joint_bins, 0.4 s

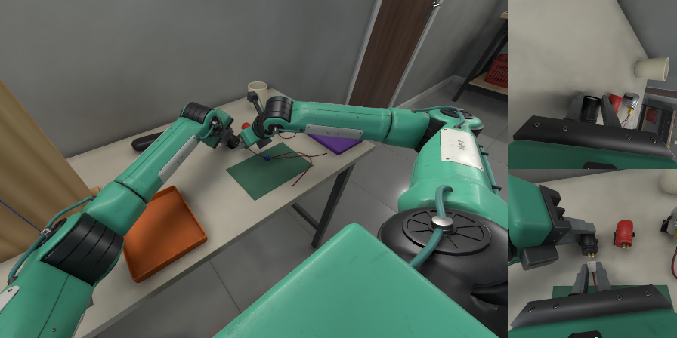R joints 61 73 -66 118 -123 59 42, 607 -376 844, 61 9 -79, 13 -99 -1, 15. L joints 71 -23 -67 45 -129 54 77, 689 -355 837, 39 -56 -73, 10 -76 64, 34. Torso joints 511. Camera 120 -52 1304, 57 -42 -70, -59 -80 0

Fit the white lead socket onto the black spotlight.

128 127 128 126 128 128 127 1 128 128 128 128 128 128 128 0 128
